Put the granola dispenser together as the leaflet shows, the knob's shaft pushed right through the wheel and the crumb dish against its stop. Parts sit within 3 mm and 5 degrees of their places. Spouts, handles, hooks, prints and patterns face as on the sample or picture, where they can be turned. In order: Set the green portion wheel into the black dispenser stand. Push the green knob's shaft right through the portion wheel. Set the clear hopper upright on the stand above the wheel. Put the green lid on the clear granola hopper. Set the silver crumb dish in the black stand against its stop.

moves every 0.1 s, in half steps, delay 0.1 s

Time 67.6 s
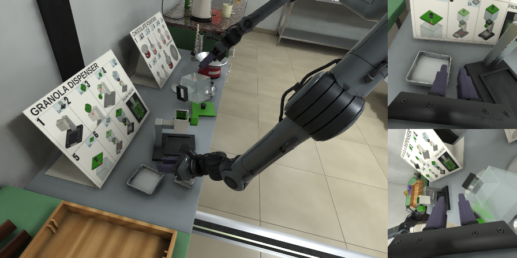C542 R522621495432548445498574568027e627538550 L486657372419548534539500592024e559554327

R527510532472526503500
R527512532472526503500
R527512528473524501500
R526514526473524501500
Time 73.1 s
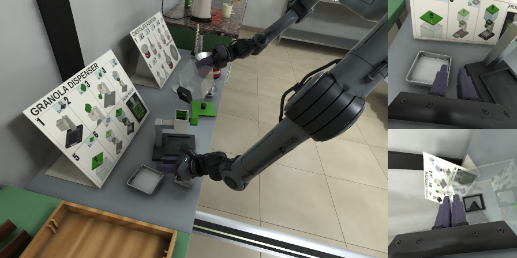C542 R513609469412538472524587543007e628557534 L486657372419548534539500592024e559554327

R488460420529484493500
R488460420529484493500
R489460419530484494500
R489462419530484494500
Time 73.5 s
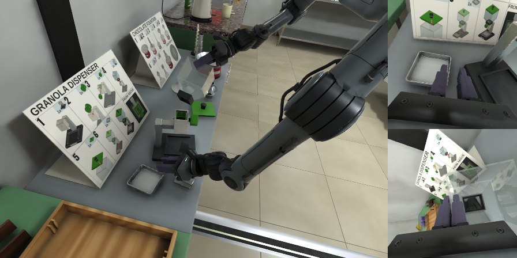C542 R510600451418549472522573564007e617559529 L486657372419548534539500592024e559554327

R488462420529484493500
R488462420532484492500
R487464417532484492500
R487468417530484494500
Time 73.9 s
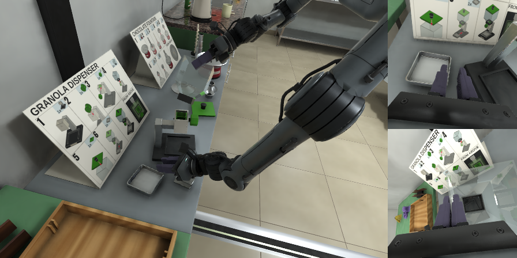C542 R507592433424560476517554582007e601561517 L486657372419548534539500592024e559554327

R487470417530484494500
R487472417530484491500
R487474415530484491500
R487478415530486494500
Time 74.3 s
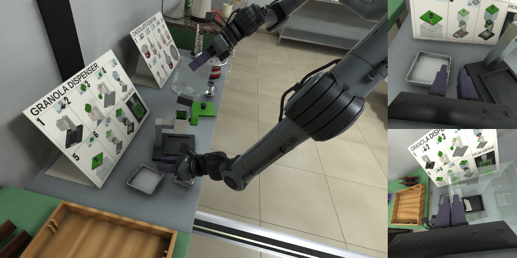C542 R504586415431570482508533594007e588562497 L486657372419548534539500592024e559554327

R486482419530486494500
R489490426528486494500
R492502442520488494500
R495512461515492495500
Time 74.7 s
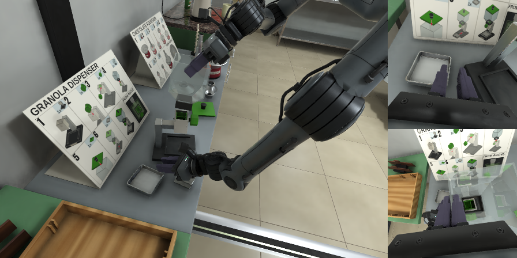C542 R502583397436576491499511599007e579557478 L486657372419548534539500592024e559554327

R496524481
R499530494
R501522503
hold
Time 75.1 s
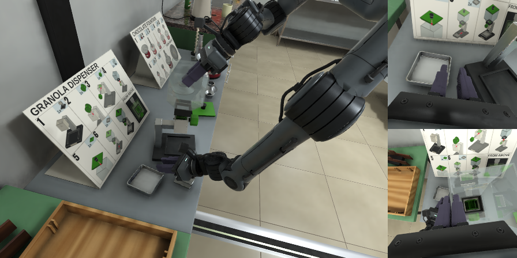C542 R501588394437577493497506600007e577556476 L486657372419548534539500592024e559554327

hold
hold
R501508503504498501500
R502516504509496501500
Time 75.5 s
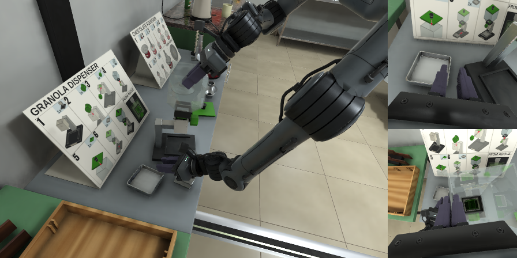C542 R501589394437577493497506600007e577556476 L486657372419548534539500592024e559554327

R501516503
R500512500
R500508500
R498504499
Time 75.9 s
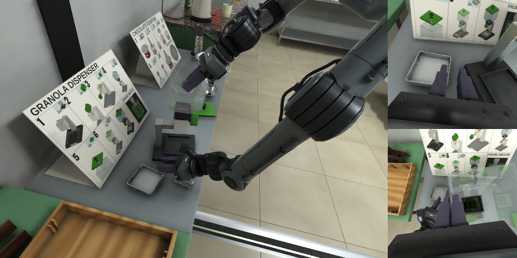C542 R501592394437577495495503600007e577555477 L486657372419548534539500592024e559554327

R496502495
R494500491503500499500
R491502492505500496500
R490506493507500493500
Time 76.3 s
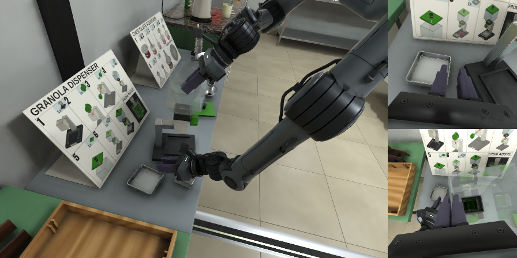C542 R500593393437578496495501600007e576554474 L486657372419548534539500592024e559554327

R491510492507498493500
R493510493507500493500
R497512498
R500512500
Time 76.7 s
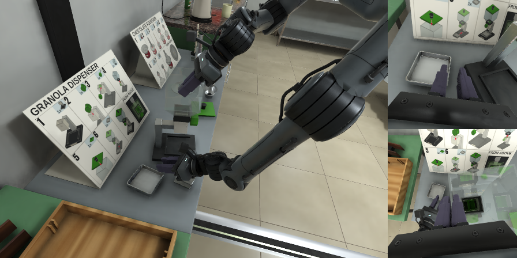C542 R498595392442581500495497600007e576553469 L486657372419548534539500592024e559554327

R501508503
hold
hold
R502502501500500500519
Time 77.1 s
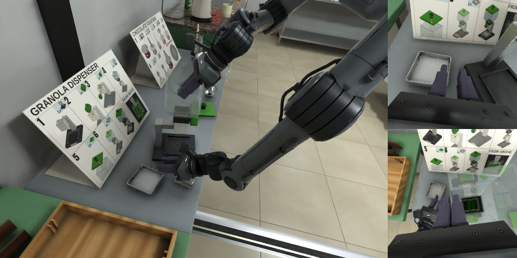C542 R498596392442581500495497600007e576554469 L486657372419548534539500592024e559554327

hold
hold
hold
hold
hold
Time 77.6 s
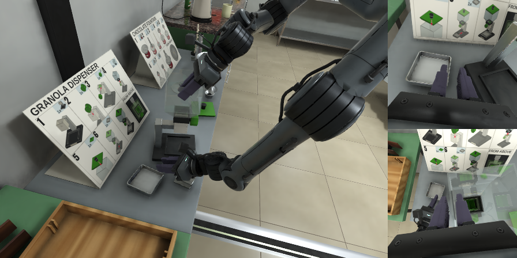C542 R499597392442581500495497600026e576554469 L486657372419548534539500592024e559554327

hold
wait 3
R513480502
R529458500
R543442500
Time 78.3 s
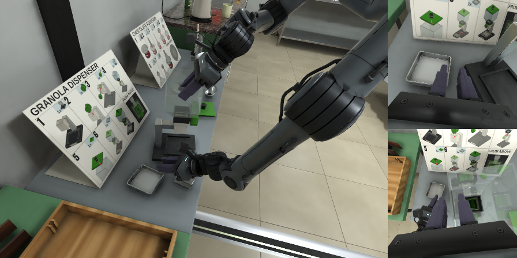C542 R501593392442581500495497600026e577555470 L486657372419548534539500592024e559554327

R550434504
R553440513499500497500
R556454524
R554486545501500496500e547536526
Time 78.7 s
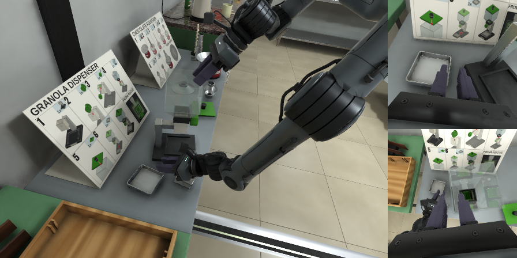C542 R512580394443582499495498600026e585561470 L486657372419548534539500592024e559554327

R549518563502500494500
R543546576500500493500
R537560579500500493526
R530566582501500491500
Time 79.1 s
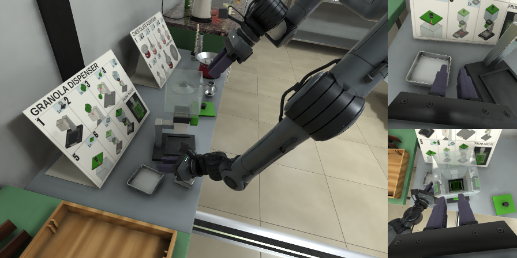C542 R522585408446584499494498600026e597569482 L486657372419548534539500592024e559554327

R525568583501500491500
R520570582500500493500
R516570582500500493500
R514570581500500493500
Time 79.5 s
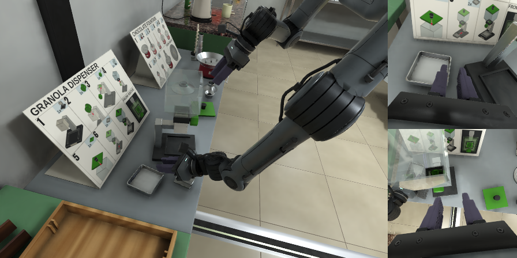C542 R528600426451587499494498600052e610572495 L486657372419548534539500592024e559554327

R512572580500500493500
R510572580500500493500
R510572580500500493500e540494545
R510572580500500493500
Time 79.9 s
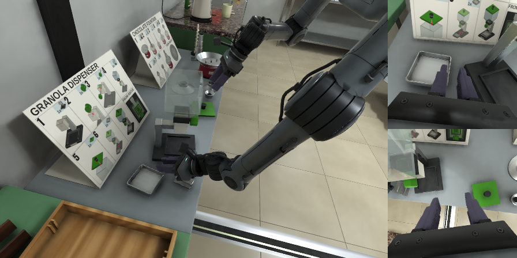C542 R530616444456590498494499600052e619572506 L486657372419548534539500592024e559554327

R510572580500500493500
R508572579500500493500
R510572580500500493500
R512572577500500493500e516488530
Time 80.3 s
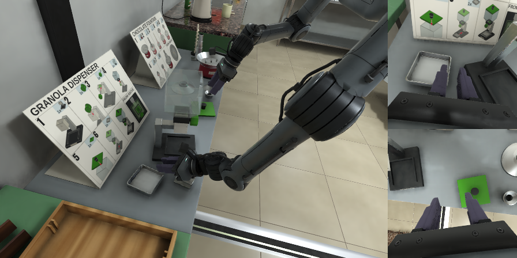C542 R532632462461592498494499600052e624569515 L486657372419548534539500592024e559554327

R509572570500500493500e512490522
R502566556e500492514
R494558539499500497500
R491550521
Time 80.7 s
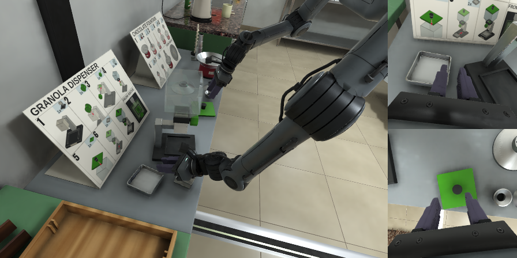C542 R533648476465594498494500600052e624567518 L486657372419548534539500592024e559554327

R491540503
R491522499
hold
R500500500
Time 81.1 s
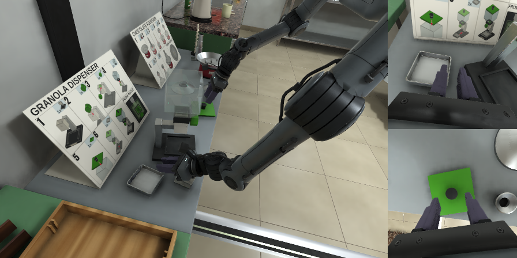C542 R531655477466594498494500600052e622567517 L486657372419548534539500592024e559554327

hold
R501504498
R495518497
R488534497500498500500
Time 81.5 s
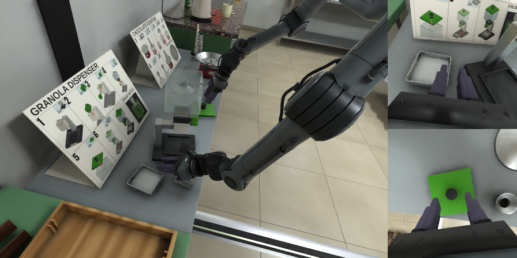C542 R531656477466594498494500600052e621568516 L486657372419548534539500592024e559554327

R486538496
R488534497
R491528499
R493522500
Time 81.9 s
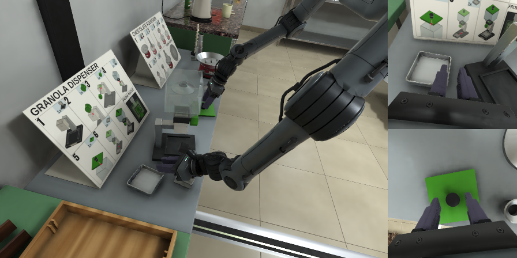C542 R529664477466594498493500600052e617568513 L486657372419548534539500592024e559554327

R493512500
hold
hold
R503500499500500500470
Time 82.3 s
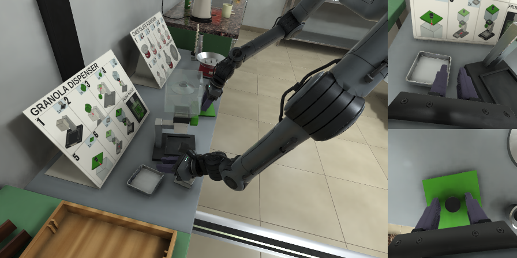C542 R527666477466594498493500600052e615568512 L486657372419548534539500592024e559554327

hold
hold
hold
hold
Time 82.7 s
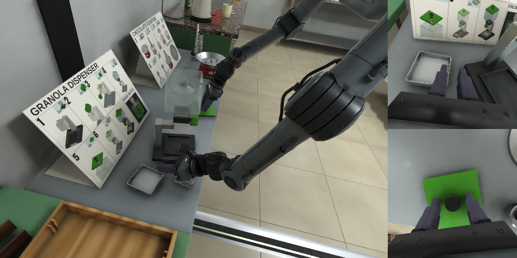C542 R528666476466594498493500600052e616569512 L486657372419548534539500592024e559554327

hold
hold
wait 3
R500500500500500500490
Re479486517
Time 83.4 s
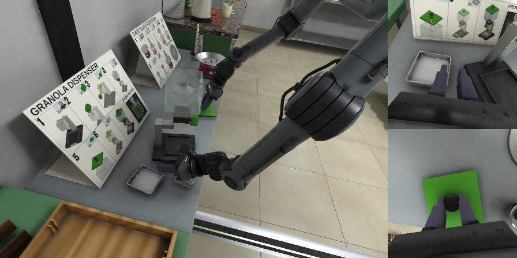C542 R528666476466594498493500600029e616569512 L486657372419548534539500592024e559554327

Re464476529
Re460474529
Re460474524
Re460472521
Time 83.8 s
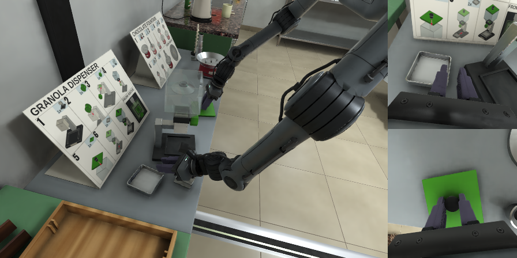C542 R528666476466594498493500600029e608563518 L486657372419548534539500592024e559554327

R500502500e459472519
Re460472514
Re459472511
Re458470509
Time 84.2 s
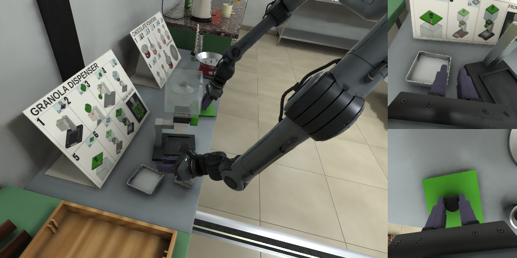C542 R528666476466594498493500600029e599557522 L486657372419548534539500592024e559554327

Re459470504
Re458470501
Re458470499
R500498500e461470498
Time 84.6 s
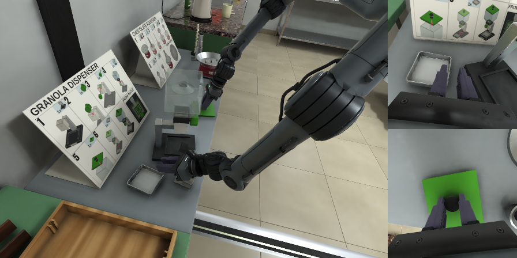C542 R528666476466594497493500600029e590550523 L486657372419548534539500592024e559554327

R500478500e475472510
R499454497
R497434493
R494420487
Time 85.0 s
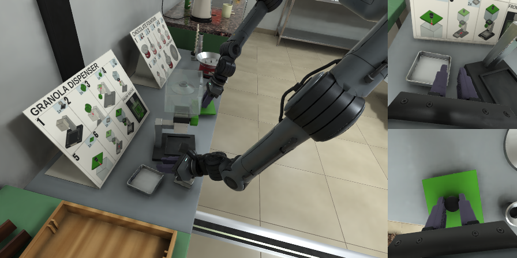C542 R528659476466594498493500600029e587544527 L486657372419548534539500592024e559554327

R491412477
R489408469
R486406462499502502500
R486408460
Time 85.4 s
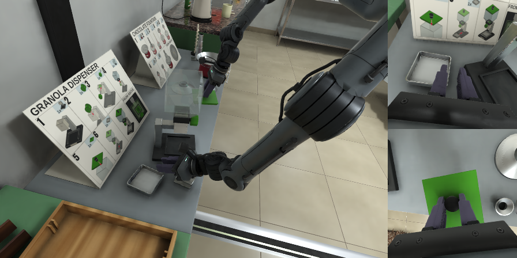C542 R526640471466594498493500600029e585537531 L486657372419548534539500592024e559554327

R487408461
R486408460
R486408460498502499500e463472483
R486408460497502501500e459466478
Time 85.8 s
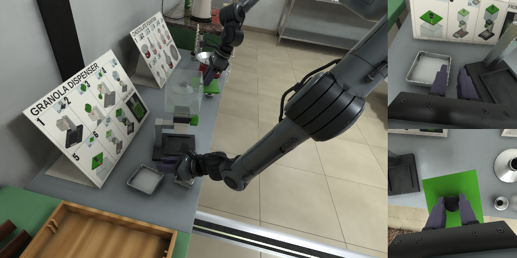C542 R523619462465594497494501600029e579532529 L486657372419548534539500592024e559554327

R487408458499502502500e453458474
R486408455e450454467
R486410452500502500500e441434462
R486414448e436412458
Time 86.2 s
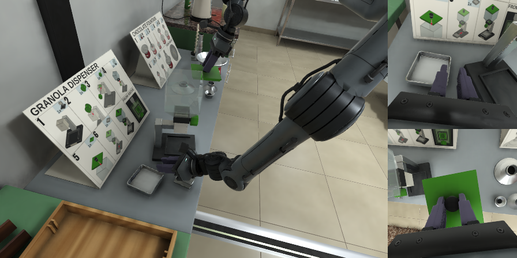C542 R520599453464593497495502600029e568521523 L486657372419548534539500592024e559554327

R486420441500502500500e437400447
R488428430497502501500e445396435
R489442419e452402421
R489458411e460416407
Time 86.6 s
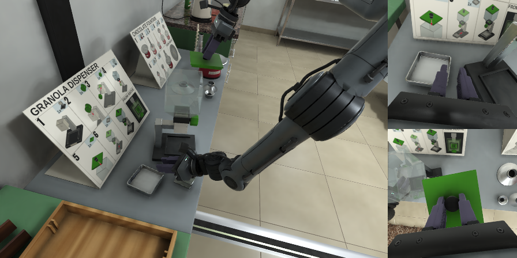C542 R518582439463593497497503600029e555499509 L486657372419548534539500592024e559554327

R489472411500502500500e469430401
R486482419499502502500e480452413
R483492434
R480500451
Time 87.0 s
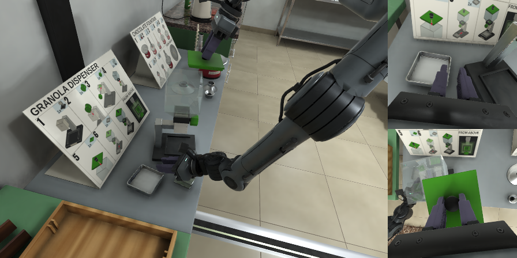C542 R515577421463593497498503600029e550489490 L486657372419548534539500592024e559554327

R477508466
R477512477
R484508487
hold
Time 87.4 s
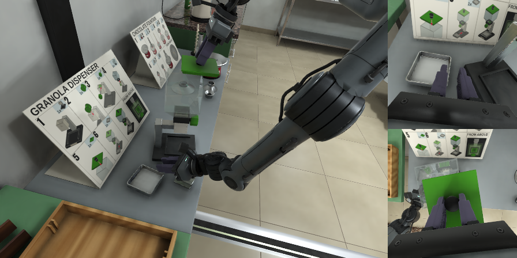C542 R510579414463593497498503600029e550490484 L486657372419548534539500592024e559554327

hold
hold
hold
R484500487
R468502476500502500500
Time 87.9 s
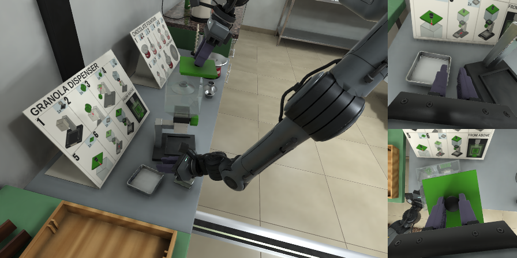C542 R509579413463593496498503600029e550491482 L486657372419548534539500592024e559554327

R460502469
R460504469499502502500
R472510477
R486514488
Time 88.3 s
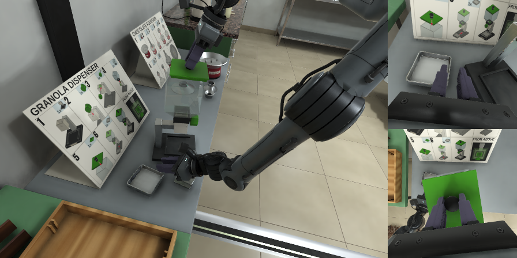C542 R501580407463593497499503600029e550493474 L486657372419548534539500592024e559554327

R496514495
R498510499
R500506500
R501504503
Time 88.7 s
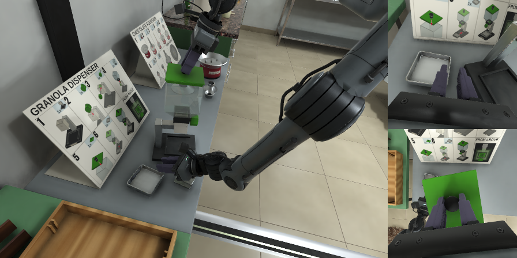C542 R500583406462593497499503600029e550494473 L486657372419548534539500592024e559554327

R502504504
R504502505
R503502502502500497500
R500502500503500495500
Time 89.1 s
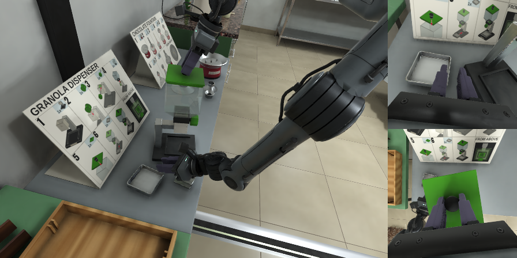C542 R500584407463593497499503600029e550494474 L486657372419548534539500592024e559554327

R499504497505500496500
R498508499504500498500
R499516497
R500522500501500498500
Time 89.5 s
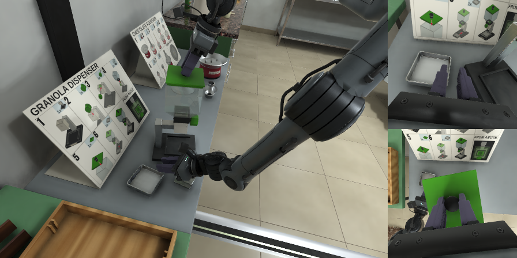C542 R500585406465594499499500600029e550495471 L486657372419548534539500592024e559554327

R502526501
R505534503
R508534503
hold
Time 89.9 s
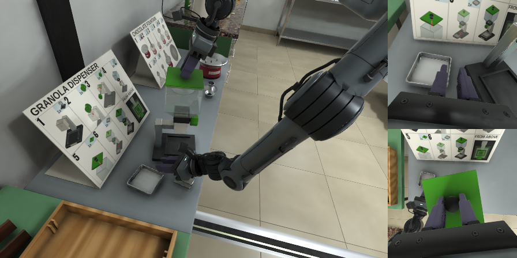C542 R500587406465594500499500600029e550496470 L485657372419548534539500592024e559554327

R505528503
hold
R505526503
R503514502
R502504501500500500500
R500500500
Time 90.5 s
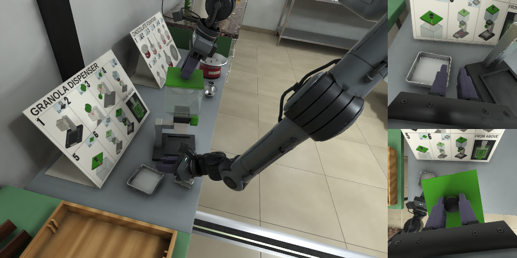C542 R500587406465594500499500600029e550496470 L486657372419548534539500592024e559554327

R499500502500500500517
hold
hold
hold
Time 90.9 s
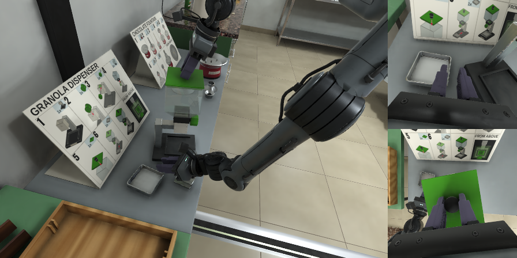C542 R500587406465594499499500600042e550496470 L486657372419548534539500592024e559554326

hold
hold
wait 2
R506484499 L493514500
R513466499 L486528500
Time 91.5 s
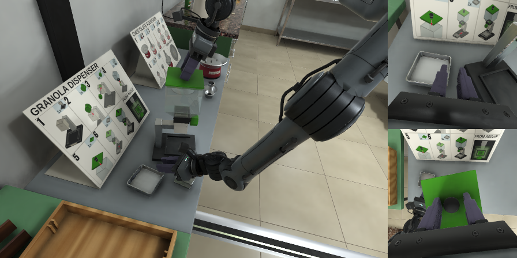C542 R500586406465594499499500600046e550495471 L485658372419548534539500592024e559555328

R519450503 L486532503
R524446506 L489528502
R521456516 L492524502
R515476529500500500514e501466532 L494520501500500500476
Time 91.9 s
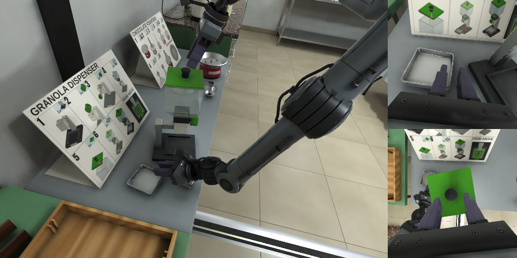C542 R505575408465593499499500600046e550489475 L482664372419548534539500592024e563561337

R514490545 L499512502
R514496555
R510500550
R508498536
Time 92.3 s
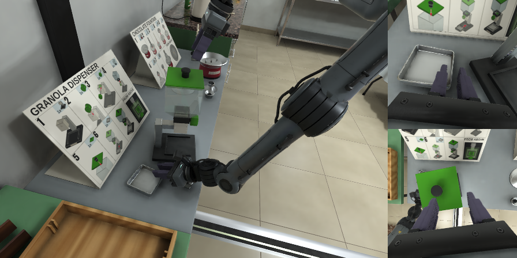C542 R508573418464593499499501600060e550485486 L482666373419548534539500592017e565563340

R505498518
hold
R500500500
hold
hold
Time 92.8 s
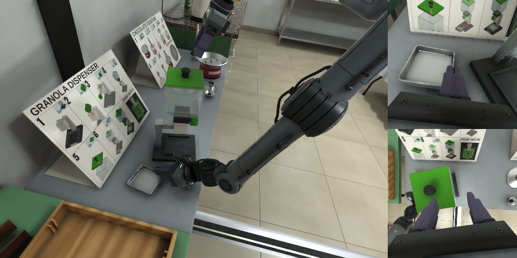C542 R508573421465593499499500600060e550485488 L482666372419548534539500592002e565563340

L500478500
L502456501
L506446502500498500500
L522452514500496500500
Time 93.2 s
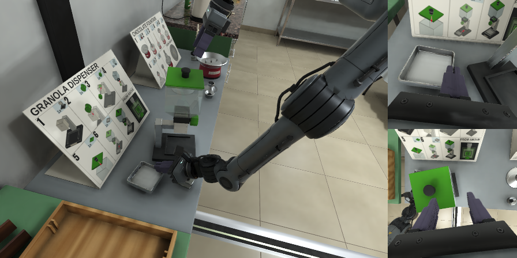C542 R508573421464593499499501600060e550485488 L483658373419549534538500592002e559555329

L549472535500492500500
L569490548500488500500
L579500554500484500500
L581502558500484500500e518528531
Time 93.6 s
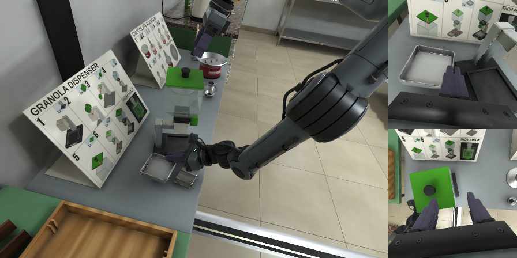C542 R508573421465594499499500600060e550485488 L497655382417549526530500595002e560555326

L579500561499484502500e520532542
L577500565499484502500e526538548
L576502566502484501500e530542556
L572500569502484501500
